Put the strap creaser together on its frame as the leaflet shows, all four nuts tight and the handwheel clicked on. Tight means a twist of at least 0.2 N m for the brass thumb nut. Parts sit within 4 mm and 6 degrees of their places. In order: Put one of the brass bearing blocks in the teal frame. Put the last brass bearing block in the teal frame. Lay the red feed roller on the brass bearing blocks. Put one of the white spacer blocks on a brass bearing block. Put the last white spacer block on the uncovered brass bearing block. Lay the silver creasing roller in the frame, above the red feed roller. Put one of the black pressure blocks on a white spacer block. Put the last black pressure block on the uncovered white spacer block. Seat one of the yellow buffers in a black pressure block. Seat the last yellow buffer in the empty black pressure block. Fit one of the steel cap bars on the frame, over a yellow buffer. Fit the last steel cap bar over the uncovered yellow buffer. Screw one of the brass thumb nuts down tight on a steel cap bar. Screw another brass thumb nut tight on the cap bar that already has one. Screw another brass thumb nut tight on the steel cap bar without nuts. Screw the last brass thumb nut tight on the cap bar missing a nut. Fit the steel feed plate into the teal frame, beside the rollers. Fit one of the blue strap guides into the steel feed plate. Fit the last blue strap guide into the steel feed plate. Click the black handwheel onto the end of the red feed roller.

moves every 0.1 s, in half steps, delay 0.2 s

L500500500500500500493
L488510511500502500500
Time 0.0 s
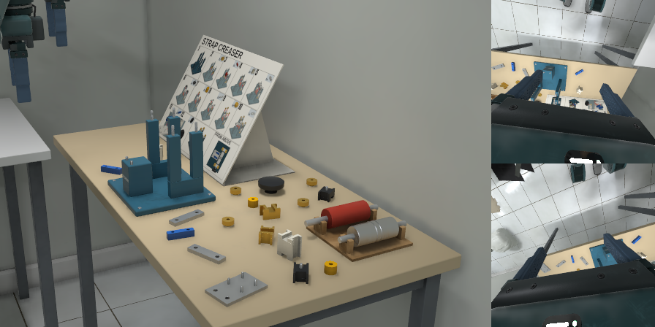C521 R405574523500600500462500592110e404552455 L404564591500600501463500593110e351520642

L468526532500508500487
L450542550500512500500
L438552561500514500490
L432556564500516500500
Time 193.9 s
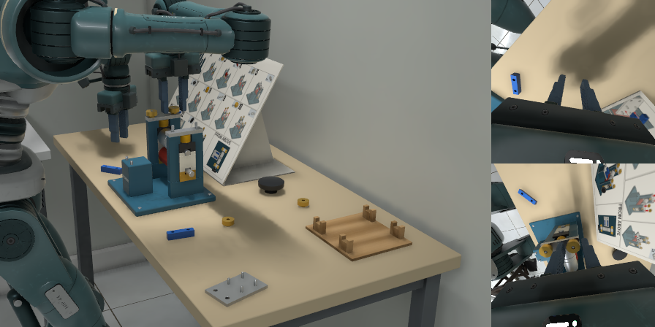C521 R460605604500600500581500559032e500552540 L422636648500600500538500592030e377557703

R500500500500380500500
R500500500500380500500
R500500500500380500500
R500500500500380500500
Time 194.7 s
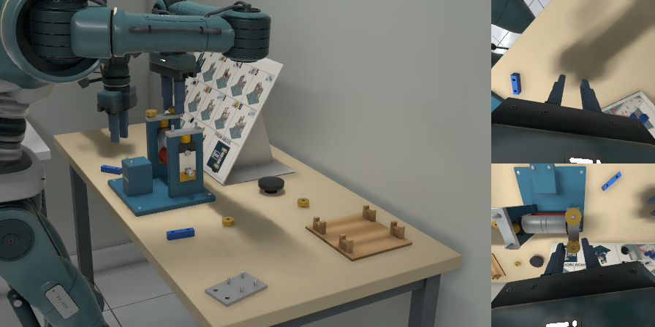C521 R460605604499600499426500567032e500551540 L422636648500600500538500592030e377557703

R500500500500396500481
R500500500500478500500e502492498
R500500500500566500500
R500500500500612500500
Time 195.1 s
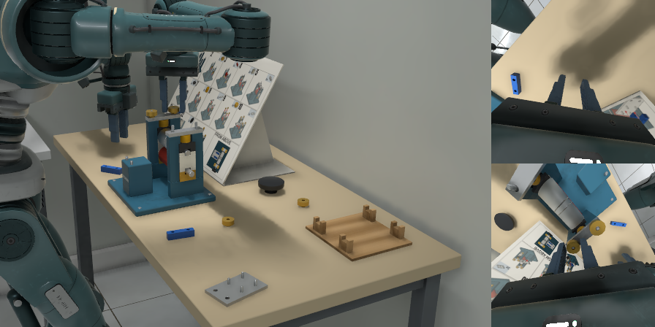C521 R460605604499600499400499498025e500551540 L422636648500600500538500592030e377557703

R500500500500620500500
R500500500500622500500
R500500500500620498500
R500500500498620500500
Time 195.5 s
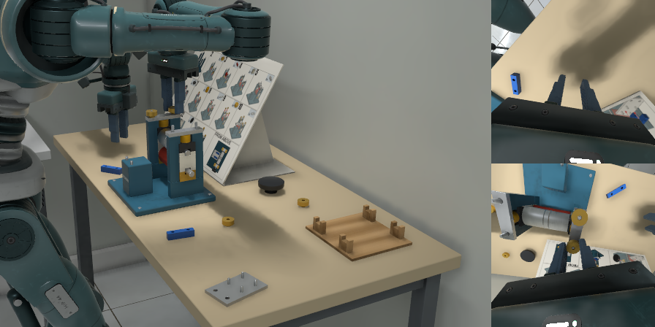C521 R460605604499600500437500577024e500551540 L422636648500600500538500592030e377556703

R502500500498622500500e499496504
R502500500498620500500
R502500500498620498500
R502500500498620498500
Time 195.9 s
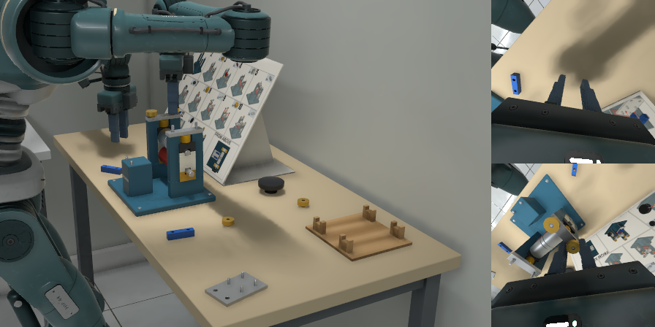C521 R460605605499600500519500598024e500551540 L422637648500600500538500592030e377557703

R502500498498622500500
R502500498498622500500
R502500498498622500500
R500500498498620500500
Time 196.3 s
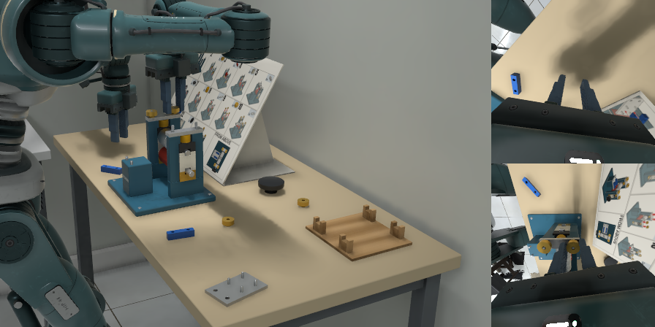C521 R460605605500600500588500547024e500552540 L422636649500600500538500592030e377557703

R500500498498620500500
R500500498498620500500
R500500498498622502500
R500500498498620502500
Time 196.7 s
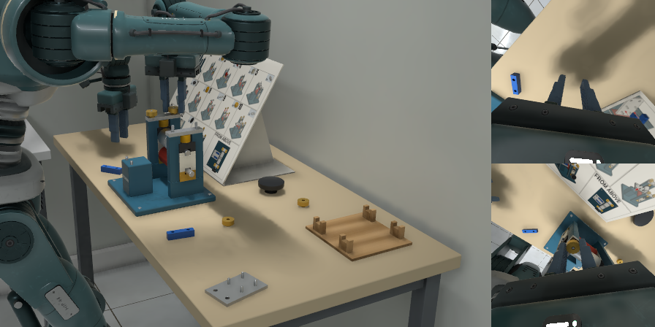C521 R460605605500600500596500472024e500552540 L422636648500600500538500592030e377557703

R500500498498622500500
R500500498500620500500
R500500498500620500500
R500500498498620500500e500496500
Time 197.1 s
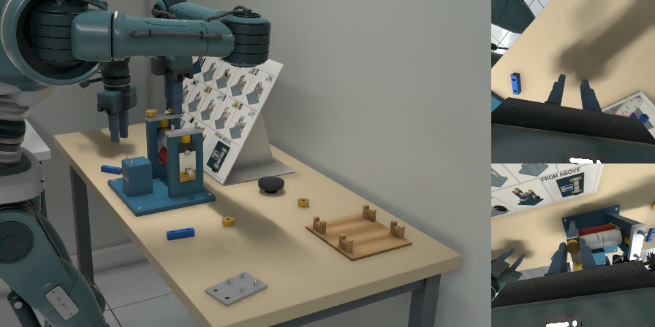C521 R460605605500600500539500408024e500553540 L422636648500600500538500592030e377557703

R500500498498612500500
R500500498500572500500
R500500500500528500500
hold
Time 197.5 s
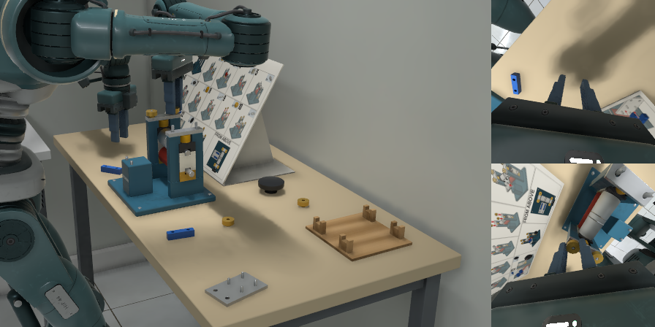C521 R460606605500600500460500408024e500553540 L422636648500600500538500592030e377557703

hold
R500500500500450500515
R500500500500402500508
R500500500500382500500
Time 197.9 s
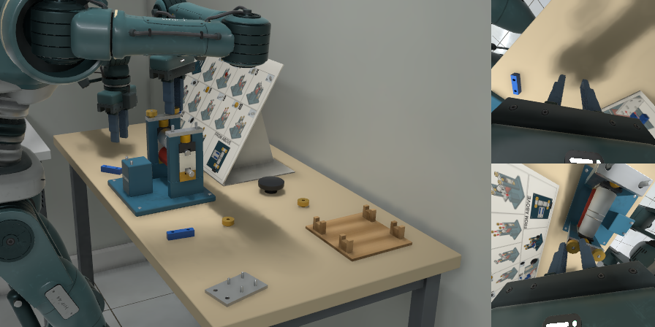C521 R460606604500600500467500406028e500554540 L422636648500600500538500592030e377557703

R500500500500380500500
R500500500500378500500
R500500500500378500500
R500500500500380500500
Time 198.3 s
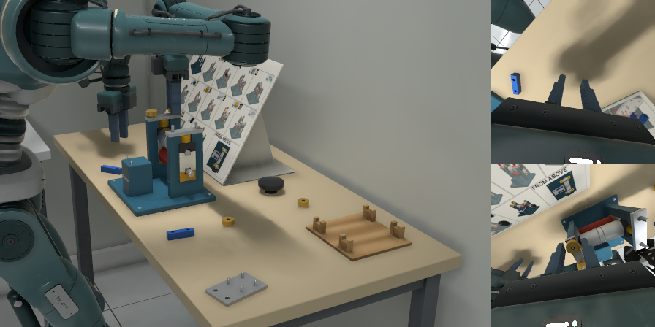C521 R460606604500600499542500409032e500553540 L422636648500600500538500592030e377557703

R500500500500380500500
R500500500500380502500
R500500500500378502500
R500500500500378500500
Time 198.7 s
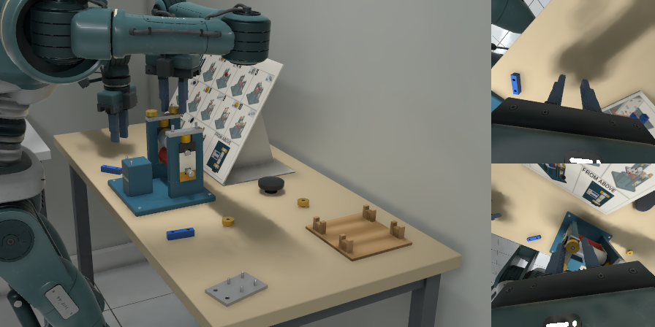C521 R460606604500600499597500474032e500553540 L422636648500600500538500592030e377557703

R500500500502380500500
R500500500500380500500
R500500500500380500500
R500500500500380500500
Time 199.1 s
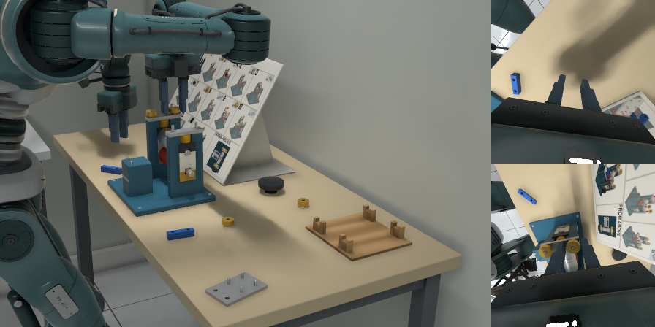C521 R460606604500600499574501567032e500552540 L422636648500600500538500592030e377557703

R500500500500378502500
R500500500500380502500e500490500
R500500500500380500500
R500500500502378500500
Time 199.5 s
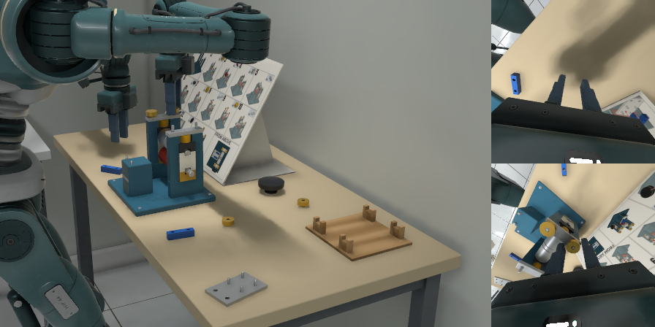C521 R460606604499600499495501600032e500551540 L422636648500600500538500592030e377557703

R500500500500378500500
R500500500500380500500
R500500500500380500500
R500500500500380500500
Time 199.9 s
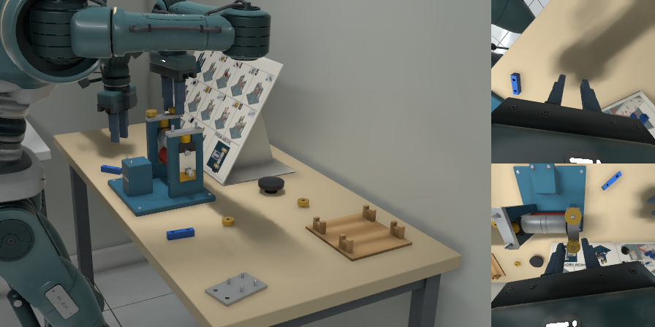C521 R460606605500600499419500559032e500550540 L422636648500600500538500592030e377557703

R500500500500394500481
R500500500500476500500
R500500500500564500500
R500500500500608500500
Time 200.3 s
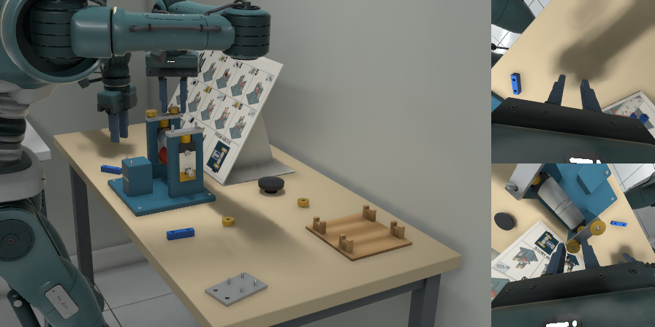C521 R460606605500600499400500503023e500550540 L422636648500600500538500592030e377557703

R500500500500618500500
R500500500500618500500
R500500500500616500500e500496500
R500500500500616500500
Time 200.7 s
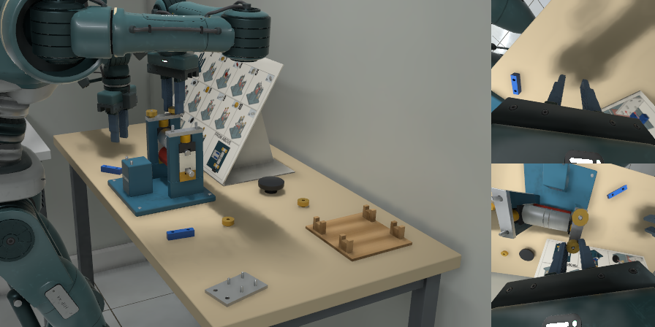C521 R460606605500600499427500568022e500551540 L422636648500600500538500592030e377557703

R500500500500618500500
R500500500498618500500
R500500500498618500500
R500500500500618500500
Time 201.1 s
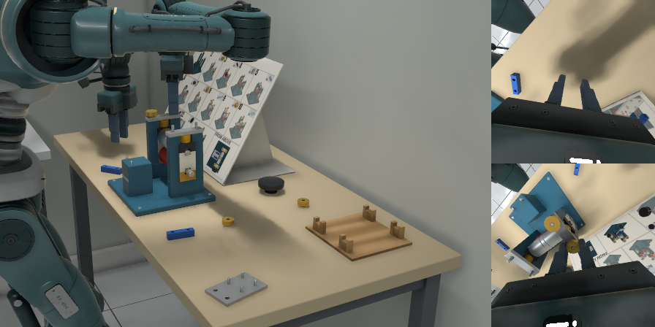C521 R460606605500600500514500599022e500551540 L422636648500600500538500592030e377557703

R500500500500616500500
R500500498498616500500e502496498
R500500498498618500500
R500500498498618500500
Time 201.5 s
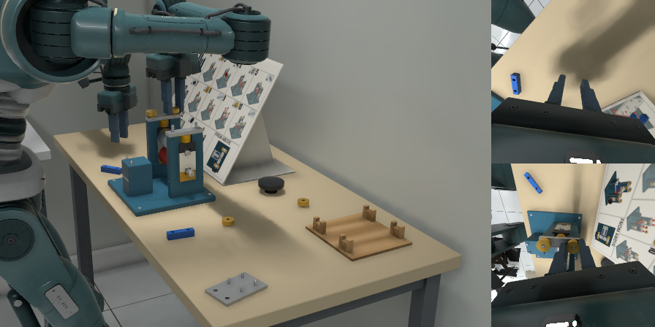C521 R460606605500600500578500563022e500552540 L422636648500600500538500592030e377557703

R500500498498618500500
R500500498498618500500
R500500498498618500500
R500500498498616500500
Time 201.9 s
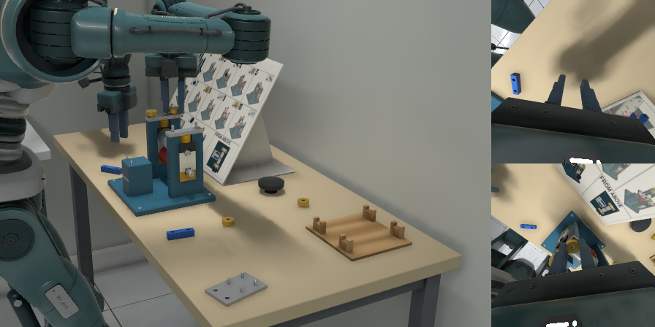C521 R460606605500600500596500471022e500552540 L422636648500600500538500592030e377557703

R500500498498618500500
R500500498498618500500e502498498
R500498498498618500500
R500498498498618500500
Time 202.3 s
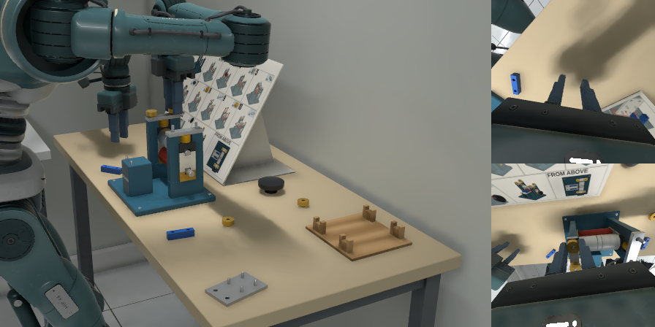C521 R460606605500600500550500414022e500553540 L422636648500600500538500592030e377557703

R500498498500610500500
R500498498500570500500
hold
R500498500500504502500
